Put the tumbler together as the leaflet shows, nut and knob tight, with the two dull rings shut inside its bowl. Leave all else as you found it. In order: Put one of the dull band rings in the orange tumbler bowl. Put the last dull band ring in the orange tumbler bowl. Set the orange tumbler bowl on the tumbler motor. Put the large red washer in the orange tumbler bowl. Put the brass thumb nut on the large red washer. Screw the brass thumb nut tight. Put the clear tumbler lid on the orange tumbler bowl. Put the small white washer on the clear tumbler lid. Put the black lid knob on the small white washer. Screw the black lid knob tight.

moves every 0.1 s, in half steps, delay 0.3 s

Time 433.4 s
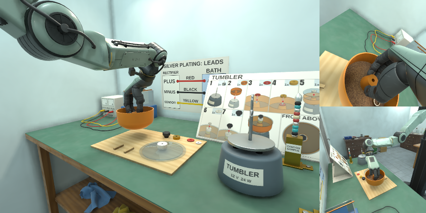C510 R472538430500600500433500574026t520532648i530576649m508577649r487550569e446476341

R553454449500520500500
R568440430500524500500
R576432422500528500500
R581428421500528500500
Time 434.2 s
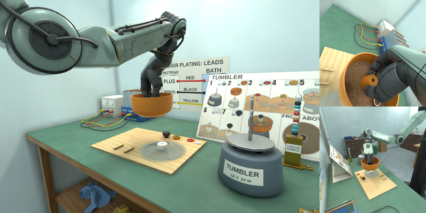C510 R496517406500600501457499590026t520532648i530576649m508577649r487551567e452484325

R583430421498522500500
R583432419498522500500t502530490r500501500
R586442416498520500500
R591454413498518500500
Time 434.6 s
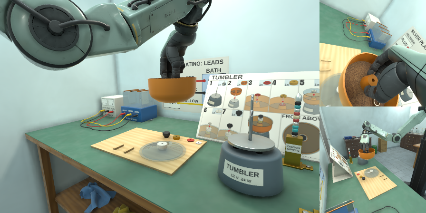C510 R515502389500600501474499597026t520532648i530576649m508577649r487551567e462481318

R593468411500516500500
R594480409500514500500
R589490412499514498500
R578494422499512498500
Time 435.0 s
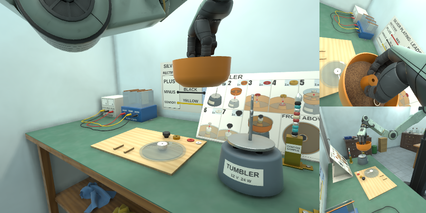C510 R535492369500600501488499599026t519532648i530576649m508578649r487552567e473474309

R557500444500508498500
R532508469
R513508487499502498500
R505502497
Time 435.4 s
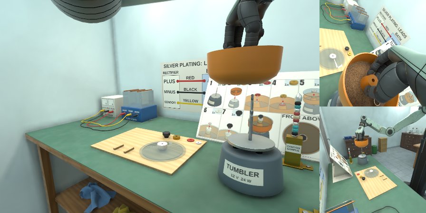C510 R552492352500600501497499600025t519532648i530576649m508578649r487552567e482467300

R500500500
hold
hold
hold
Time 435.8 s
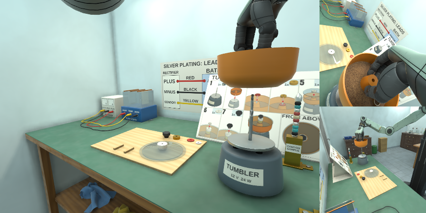C510 R554493351501600500498500600025t519532648i530576649m508578649r487552567e482467299

R498508500
R500520498500500502500
R500518498
R500510500
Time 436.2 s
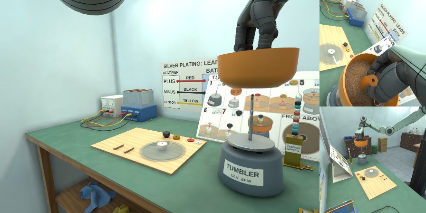C510 R554494351501600500498500600025t519532648i530576649m508578649r487552567e482467299

R500516500
R498524500
R498534500
R500546500
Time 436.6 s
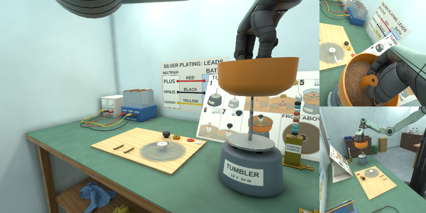C510 R554499350500600500498500600025t519532648i530576649m508578649r487552567e481468299

R500552500
R498550500
R498548500
R498550500
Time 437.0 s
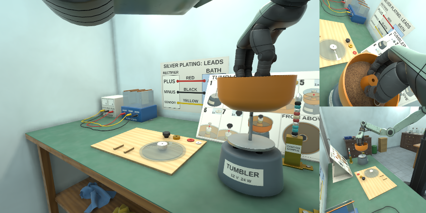C510 R554509350500600500498500600025t519532648i530576649m508578649r487552567e479471299

R498548500
R500544500
R500530500
R498516500
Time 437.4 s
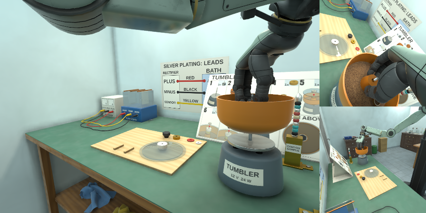C510 R554521350499600500498500600025t519532648i530576649m508578649r487552567e478473298

R498504500
hold
hold
hold
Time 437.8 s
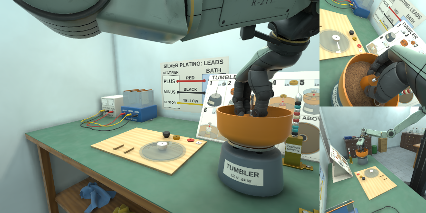C510 R554526350500600500498500600025t519532648i530576649m508578649r487552567e477474298

R500500500t501523493i499490497m500489495
Rt500508498i500496499m500496498
Rt500499500i500501500m500501500
hold
Ri499501500m500501500
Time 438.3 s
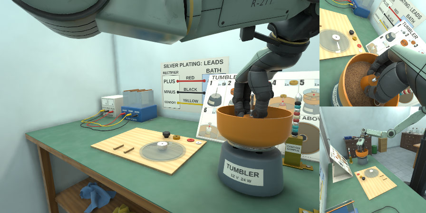C510 R554526350500600500498500600026t519532648i531576649m508578649r487552567e477474298

Rt500500499i500501500
Rt500498500i500503500m500503500
Rt500494500i500508500m500507500r500498504
Rm500507500r500497507
Rt500498500m500504500r500497508
R498498500r500499507
R498488500r500500505
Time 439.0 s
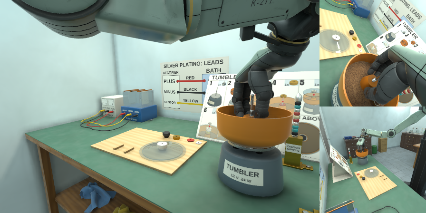C510 R554526350500600500498500600038t519527648i531583650m508584650r487551569e477474298

R500478500r500500504
R500462500
R500448500
R500436500
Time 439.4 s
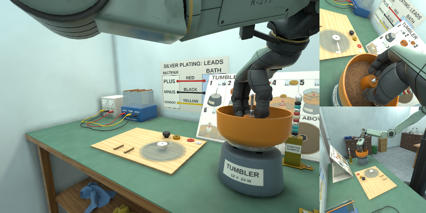C510 R554525350500600500498500600042t519526648i531586650m508587650r487549578e477474298

R500432500
R500440500
R500454500
R500474500
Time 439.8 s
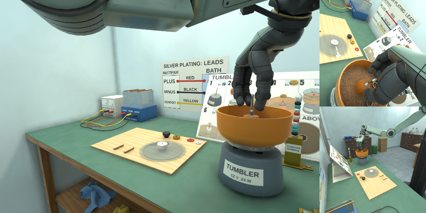C510 R554512350500600500498500600041t519526648i530586650m508587650r487549579e479472298

hold
hold
hold
Rt500496502i499506502m500495498
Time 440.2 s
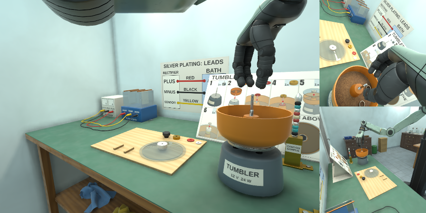C510 R554504350500600500498500600041t519526648i530586650m508587650r487549579e480470299

Rt500484503i496518503m499480485
Rt500471501i493530501m499471466
Rt501469498i492531497m500473448
Rt501476497i493521496m501485461
Rm501495479
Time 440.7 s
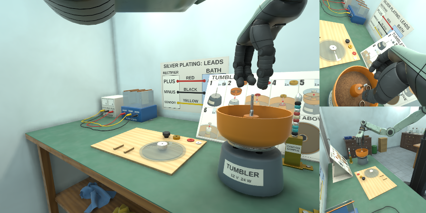C510 R554504350500600500498500600055t519511651i527604653m507567634r487549579e480470299

Rm500499493
Rm500501494
R499500504502502499500t499503501i499498501m500501496
R491500522512514495500t499506501i499495501
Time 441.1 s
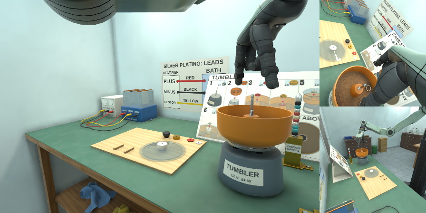C510 R554504350500600500498500600081t520488648i520623649m508552594r487549579e480470299

R480502542521528489500t500509501i500491501
R471506555525536483500t501511500i500490500
R467508562525540481500t500511500i500490500
R464516565524542479500t500511500i500490500
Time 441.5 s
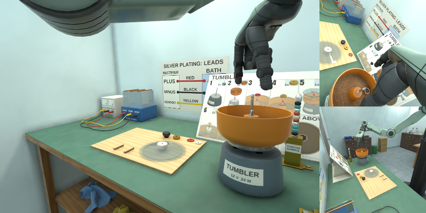C510 R552504355505600508509492599073t519494649i519618650m508553590r487549579e474478298

R465524570522544478500t500510500i500490499
R465534576513546487500t500510496i500489493
R464544582505546495500t501511489i501489487
R465558584500546502500t502510484i502490483
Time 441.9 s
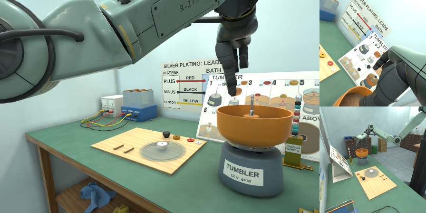C510 R546507370524595520537472589053t519507649i520604650m508553590r487549579e453496300

R468570583496544507500t502507485i502491487
R471582579495542513500t502507490i502491493
R473590578496542518500t501508495i501497498
R477588571497538520500t500504498i500497500
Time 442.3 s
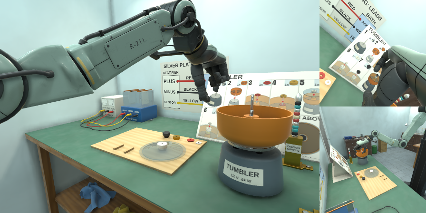C510 R539520388527596511565473571032t522520634i522589632m508553590r487549579e441500308

R479578563499532522500i500497500
R481568553501526523500
R486556542501520521500t500503500
R491542531500516516500t500501500
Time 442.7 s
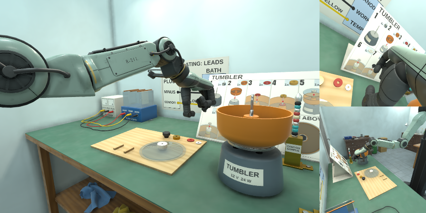C510 R533539402513599503586487549023t522526629i522584631m508553590r487549579e442494321

R494522517502508511500t501505498i501495498m500500497r500500498
R496508507501502504500t500502500i500499500m501500500r500500501
Rt500502500i500498500m501500500r500499500
Ri500503501m500500502r500500501
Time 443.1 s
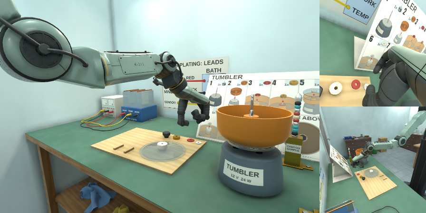C510 R530549410500600502592499539020t522528629i523581630m508553589r487549579e446487329

hold
Ri500502500
R500504502
R498524508498500500500
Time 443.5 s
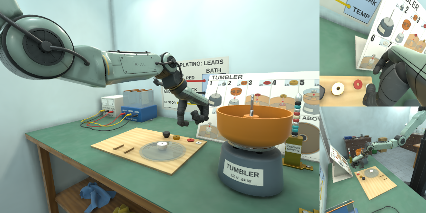C510 R530549410500600502592499538018t522530629i523582630m508553590r487548579e446486329

R497544514
R494552515496500499500
R494552515
R498544510
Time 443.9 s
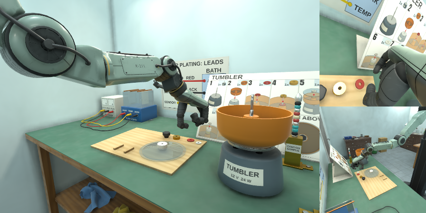C510 R530554411500600501592499539018t522530629i523582630m508553590r487549580e447484331

R500534502
R500522498
R500514498
R500508500
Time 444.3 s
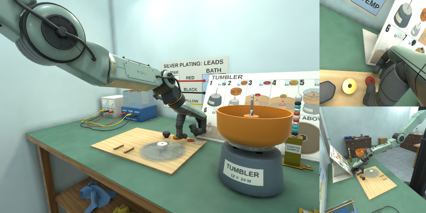C510 R529564413500600500592500538018t522530629i523582630m508553590r487549580e450478336

R498504500
hold
hold
Rt500502500i500499501
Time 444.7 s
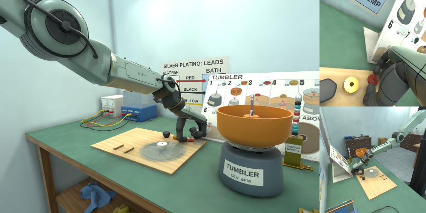C510 R529566413501600500592499538018t522530628i523582630m508553590r487549580e450477337

Rt500505500i500496501
hold
Ri500495500
Ri500495500
Rt500501500i501495500
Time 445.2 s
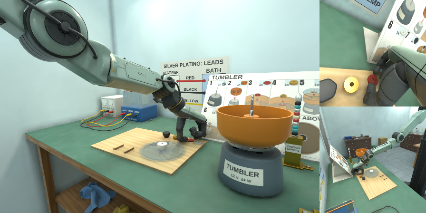C510 R529566413501600501592499538013t522534629i523579630m508553590r487549580e450477337

Rt500498500i500500501
Rt500501499i500499499m500500497r500500498
Ri500499499m500499496r500500496
R498496500t500503499i500496499
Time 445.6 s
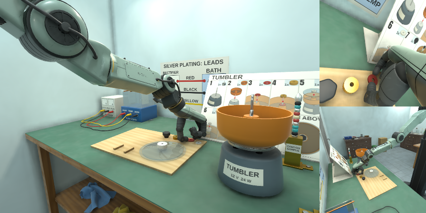C510 R529566413501600501592499538011t522534629i524576630m508553590r487549580e450477337

R498488500m500500496r500500496
R502478500m500500496r500500497
R502470499m500500496r500500497
R500462498m500500496r500501497
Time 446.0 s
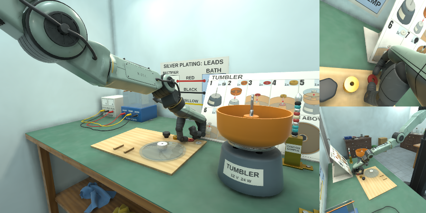C510 R529565413501600500592499538010t522535629i523576631m508552586r487549575e449479336

R498462500
R500476502
Rm500501498r500501499
hold
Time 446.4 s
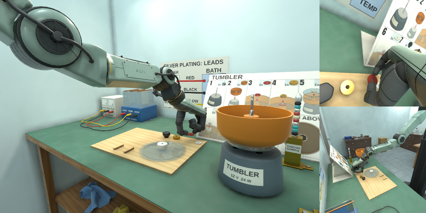C510 R529557413501600501592499538010t522535629i523576631m508552580r487549571e447482333

hold
R507476481500504500500
R515448462500508500500
R520430449500508500500m500500501
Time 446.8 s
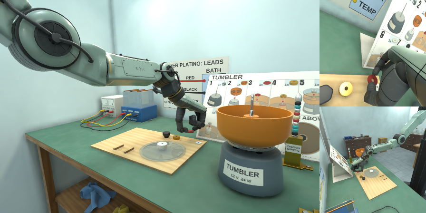C510 R529557413501600500592499538011t522535629i523576631m508553579r487550571e447482333

R524418442500508500500
R526410436500510502500t500502499r500500501
R529406431500512502500i500497499m500500501
R531408423500510500500
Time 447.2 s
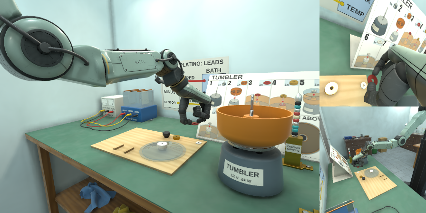C510 R533542403501600501594499533011t522535629i523576631m508553579r487550571e446488326

R534412420500510500500m500500501
R536422410498510501500
R540430403498508501500
R543442397500506502500
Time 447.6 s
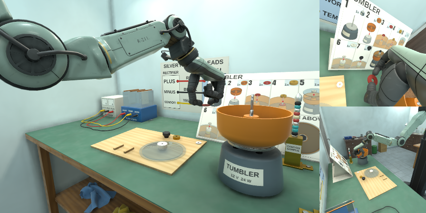C510 R540522387502600502597498525011t522535629i523576631m508553580r487550571e448490320

R544452395500506500500
R540460403498506500500
R535468416498506501500
R524482442
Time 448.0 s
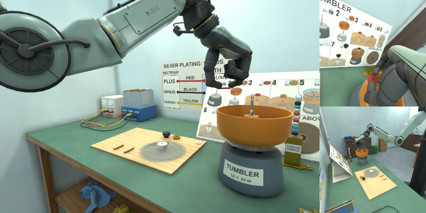C510 R549508364502600502598498520011t522535629i523576631m508553580r487550571e454491312

R514500468
R506506485
hold
R500500500
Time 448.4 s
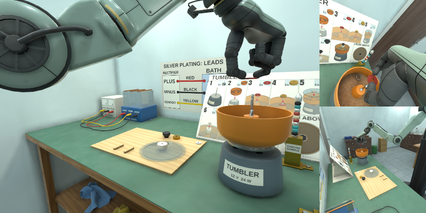C510 R554504351501600502598499517011t522535629i523576631m508553580r487550571e458490307

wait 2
R500516500500500498500
R500530500
R500534500502500499500
R502528499
